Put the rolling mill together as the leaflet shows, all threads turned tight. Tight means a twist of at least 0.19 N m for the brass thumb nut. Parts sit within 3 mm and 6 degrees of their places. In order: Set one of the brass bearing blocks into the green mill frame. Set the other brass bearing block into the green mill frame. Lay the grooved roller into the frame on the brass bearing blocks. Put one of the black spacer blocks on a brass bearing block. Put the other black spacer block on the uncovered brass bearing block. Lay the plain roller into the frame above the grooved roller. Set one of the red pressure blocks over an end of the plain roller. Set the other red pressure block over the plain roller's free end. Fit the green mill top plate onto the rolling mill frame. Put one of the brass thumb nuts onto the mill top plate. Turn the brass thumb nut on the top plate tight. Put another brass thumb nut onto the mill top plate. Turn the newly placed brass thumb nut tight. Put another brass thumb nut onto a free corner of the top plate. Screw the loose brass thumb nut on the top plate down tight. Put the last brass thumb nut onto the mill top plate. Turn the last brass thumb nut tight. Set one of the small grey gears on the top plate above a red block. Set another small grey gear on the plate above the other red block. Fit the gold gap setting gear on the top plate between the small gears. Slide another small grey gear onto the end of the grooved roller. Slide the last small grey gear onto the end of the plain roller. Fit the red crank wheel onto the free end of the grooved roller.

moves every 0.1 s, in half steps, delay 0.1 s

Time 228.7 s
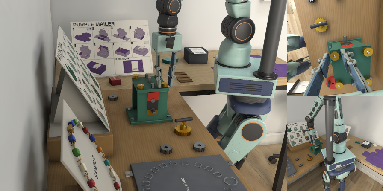C524 R522616542501600499410500456034e575485578

R500500500500404500500
R500500500501420502500e503500497
R500500500501454502500
hold
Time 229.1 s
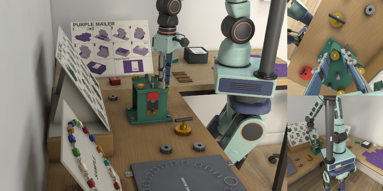C524 R522616542500600500455500411034e575485578

hold
R500500500500500500485
hold
hold
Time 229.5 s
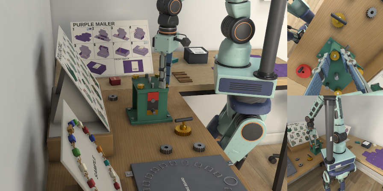C524 R522616542500600500457500410029e575485578

hold
R499500498500506500500
R499500498500532500494
R499500498500560500500
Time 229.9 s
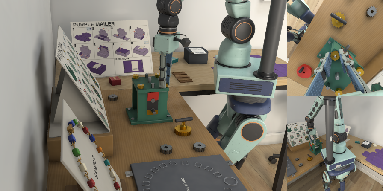C524 R522616542500600500449500414024e575485578

R499500498499586498500
R499500498497602499500
R499500498498608501500
R499500498500610500500
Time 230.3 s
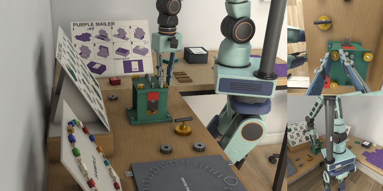C524 R522616542501600500409501460024e575485577

R499500498500610500500
R499500498498608501500
R499500498498608501500
R499500498498610501500
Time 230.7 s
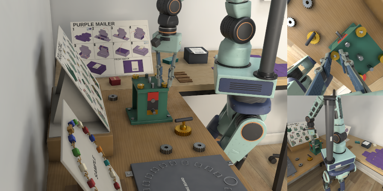C524 R522616543500600499408500540024e576485577

R499500498498608501500
R499500498497608499500
R499500498497610499500
R499500498498608501500
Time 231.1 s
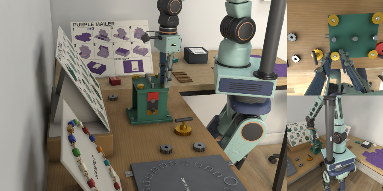C524 R522616543500600499467501594024e577485576

R499500498498608501500
R499500498497608499500
R499500498497610499500
R499500498498608501500
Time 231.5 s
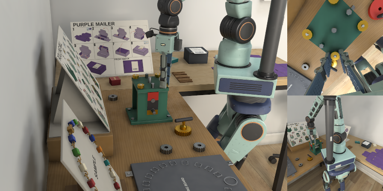C524 R522616543499600500546501589024e577485575

R499500498498610501500
R499500498498608501500
R497500499498598501504
R497500499500578500500
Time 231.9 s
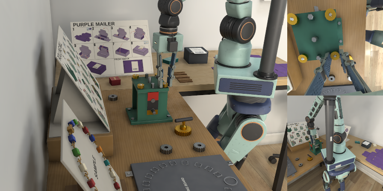C524 R522616542499600500596501528025e578485575

R497500499500544500500
hold
hold
hold
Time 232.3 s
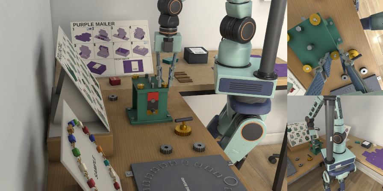C524 R522616542499600500600501501025e578485574

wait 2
R498500501498500501510
R498500501498500501509
R500500500500500500500
hold
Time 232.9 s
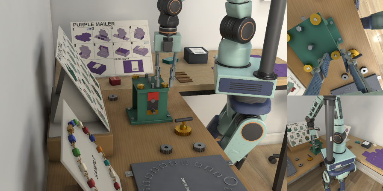C524 R521616542499600499600501501034e578485574

hold
hold
R501476502
R502458495
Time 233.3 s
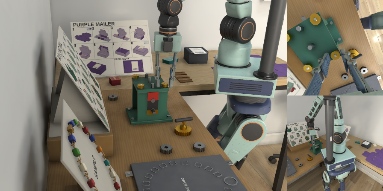C524 R522616542499600500600501501034e578485574

R501484461500496500500
R499524425500492500500
R497550408502492499500e450520436
R500558411500492500523
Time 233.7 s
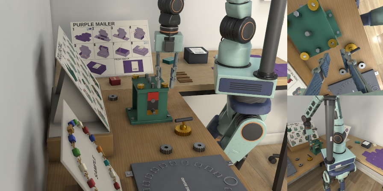C524 R522615531499600500600501505034e577486572

R500562411498490501500
R500564409498490501500
R500564411497492499500
R500562411497492499500
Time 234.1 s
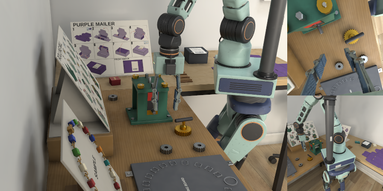C524 R522629512500600500599500511057e566493556

R499558412498492501500
R500552416498492501500
R502538432498494501500
R499524451498496501500
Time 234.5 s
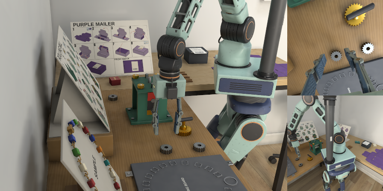C524 R522641493500600500599500517057e558503541

R498510475
hold
hold
hold
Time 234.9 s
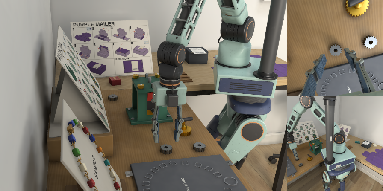C524 R522643489500600500598500518057e557507536

R503514501500498500500
R503528503
R503538503
R501538502
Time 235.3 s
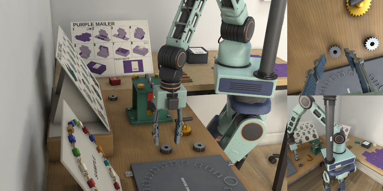C524 R523647489500600500598500519057e556509535

R501532502
R500522500
R500512500
hold
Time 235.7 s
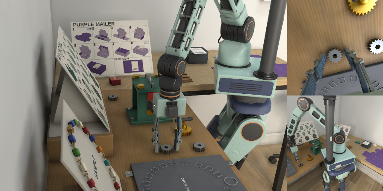C524 R523654489500600500598500519057e554512532

hold
R500500500500500500460
R500500500500500500460
R500500500502500499460
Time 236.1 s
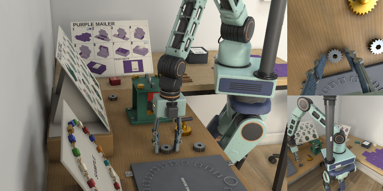C524 R523654489500600500598500519053e554513532

R500500500500500500460
R500500500500500500462
hold
hold
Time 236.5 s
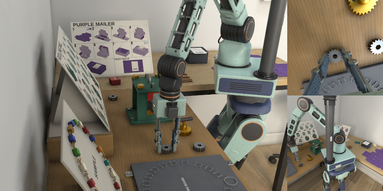C524 R523654489500600500598500519038e554513532

hold
R499478503500492500500
R498454505500480500500
R497430519500462500500
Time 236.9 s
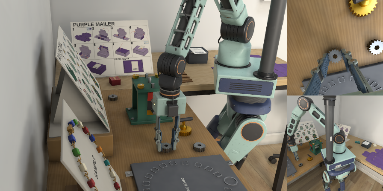C524 R522651489500600500597500523037e554512533

R493416531500448500500
R490410545500440500500
R487414557502438499500
R485420564501436497500
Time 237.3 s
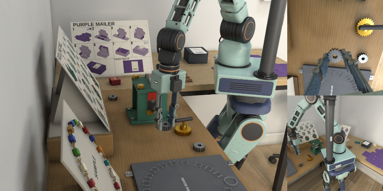C524 R521633497499600500580501559037e558501546

R484424571502434499500
R482428578502436499500
R483434580502436499500
R480442584500436500500
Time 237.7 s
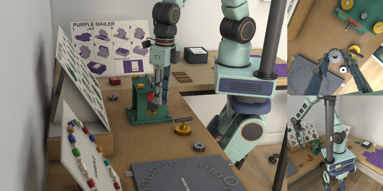C524 R517616513500600499543501590037e563492563

R480452588500436500500
R480466588502438499500
R479482582502444499500
R484498563502456499500
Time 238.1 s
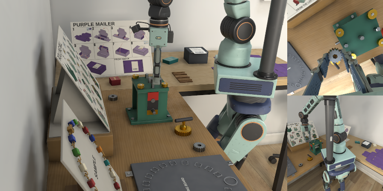C524 R513607532500600499497501600037e571487574

R490508543503470501500
R494508522503484501500
hold
R500500500
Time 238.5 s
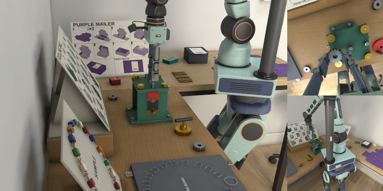C524 R511608540500600500479500598037e572486577

hold
R500502500
R499510498
R499518498
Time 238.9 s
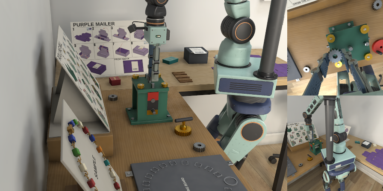C524 R510609540500600500479500598037e572486577

R500520500
R500516500
R500518500
R500520500
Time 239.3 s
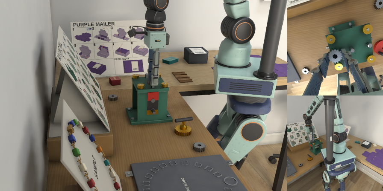C524 R511613540500600500479500598038e569487576

R500518500
R500514500
R500508500
hold
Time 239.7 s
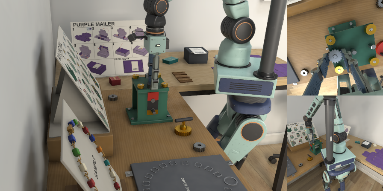C524 R511616540500600500479500598038e567488576

hold
R501502502500500500510
hold
hold
hold
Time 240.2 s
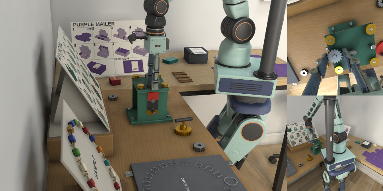C524 R511617540500600500479500598048e567488576

hold
hold
R499478498
R504456494500498500500
R522452476500486500500
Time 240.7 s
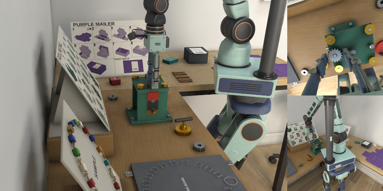C524 R510613540500600500479500598048e568488576

R541464453500474500500
R555482434500466500500
R562502429500464500500
R562518429500466500500
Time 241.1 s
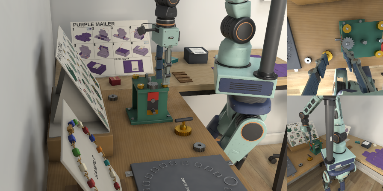C524 R520607529500600500459500591048e575486576

R561526428499464498509
R559536428499464498500
R557542433500466500500
R556552436500464500500
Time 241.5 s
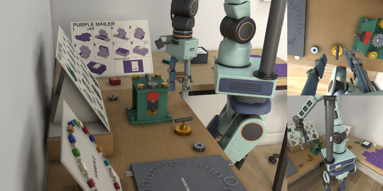C524 R534614513500600500436500577057e573487571

R549558441497464499500
R545566445497466499500
R542570450498466501500
R536572457498466501500
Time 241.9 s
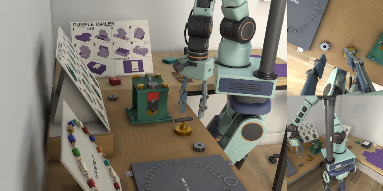C524 R545627501500600500418500557057e564492560

R529572465500468500500
R520560475500476500500
R513542484498482501500
R506520493
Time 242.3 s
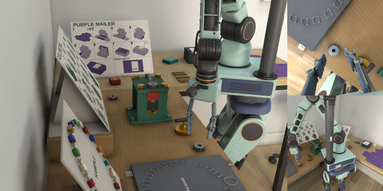C524 R551642494500600501408500538057e558500547

R502506499
hold
hold
hold
R501514502
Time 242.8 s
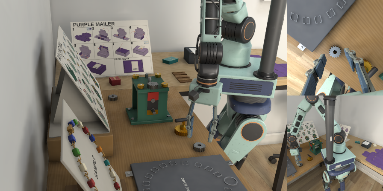C524 R551643493499600500407500536057e557502545

R501528502501498497500
R503538501
R500538500500500500500
R501530502
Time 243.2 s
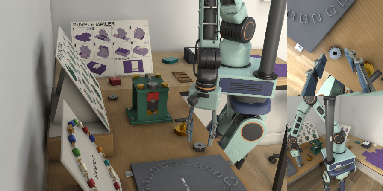C524 R551649493501600500406501535057e555505542

R500520500
R500510500
hold
R500500500
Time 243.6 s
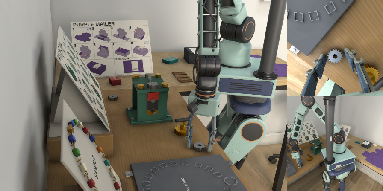C524 R552654494500600500406500535057e554507538

R500500500500500500460
R500500500500500500460
R500500500500500500460
R500500500500500500460
R500500500500500500462
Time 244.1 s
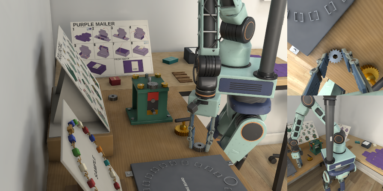C524 R552654494500600500406500535038e554507538

hold
hold
hold
R499478503500504500500
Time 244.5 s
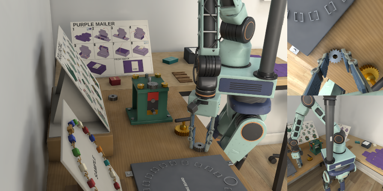C524 R552654494500600500406500535038e554507538

R498454505500508500500
R493430514500516500500e512460556
R485416526500522500500
R475412540500526500500
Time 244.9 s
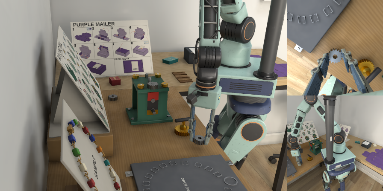C524 R551645495500600500409500542038e556502545

R468420550502526499500
R463428558502528499500
R458430562500528500500
R458436567500526500500
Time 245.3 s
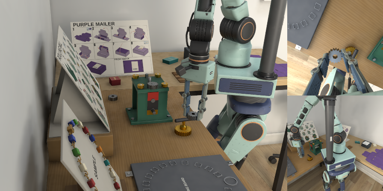C524 R544627505500600500419500559038e564491562

R457444569502526499500
R452450574502528499500
R451452576502528499500
R450458579502526499500
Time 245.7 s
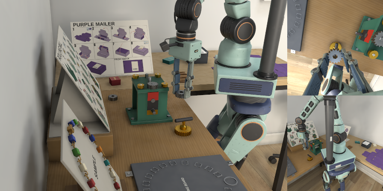C524 R534614521500600499433501575038e575486574

R448462579502526499500
R448470579502526499500
R445476583503526501500
R444484585501528502500
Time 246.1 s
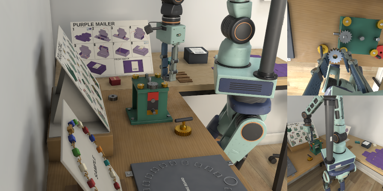C524 R523605538501600500450501586038e582484579

R446492585501528502500
R449506581503526501500
R451518576502524499500
R463522556500518500500
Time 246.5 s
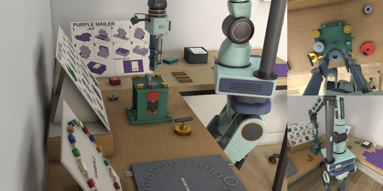C524 R511604557501600500469501595038e579484582

R475520538501514502500
R489512515
hold
hold
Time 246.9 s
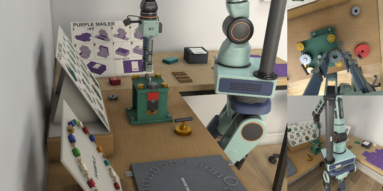C524 R505608565501600500479501598038e574485583

hold
R499508498
R499518498
R500520500
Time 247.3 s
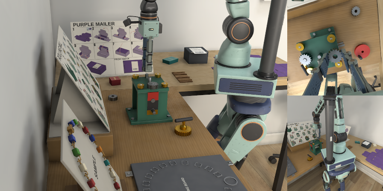C524 R505609565500600500478500598038e573486583

R500518500
R500518500
R500518500
R500518500
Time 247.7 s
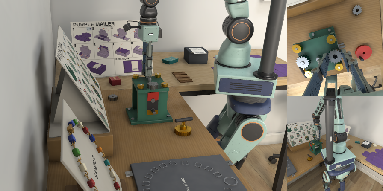C524 R505613565501600500478500598038e570486583

R500516500
hold
hold
R500502500500500500510
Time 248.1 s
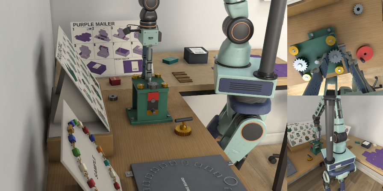C524 R505616565501600500478500598038e568487583

hold
hold
hold
hold
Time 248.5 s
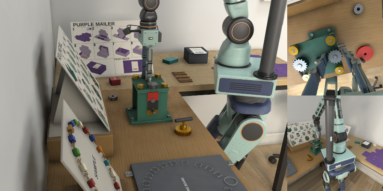C524 R505617565501600500478500598048e568487583

hold
R500476500
R505452496
R525446470500498500500
R540452449502496499500
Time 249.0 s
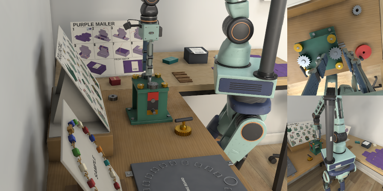C524 R506610564500600500478500598048e572486583

R530472462
hold
hold
R511500489497500499484
